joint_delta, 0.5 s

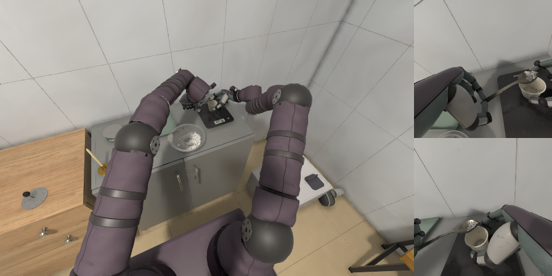R joints 29 45 -4 84 -105 -39 112, 740 -367 46, 18 72 -67, 97 -24 0, 40, tips 15 11 140, 24 67 141, 6 66 140, -9 33 67, -22 32 60. L joints -39 71 -11 44 141 -50 -105, 706 -249 80, 8 -20 -98, -94 -33 -1, 0, tips 17 -31 121, 18 -50 122, 7 -36 69, -9 -35 60, -22 -34 54. Torso joints 453. Camera 44 -33 692, 58 -25 -77, -39 -92 0

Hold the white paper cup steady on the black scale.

R500500500500500500500497t500502500i500499500m500499500r500500500l500500500 L487513483468426542371501t501497499i501504498m500500500r500500500l500500500
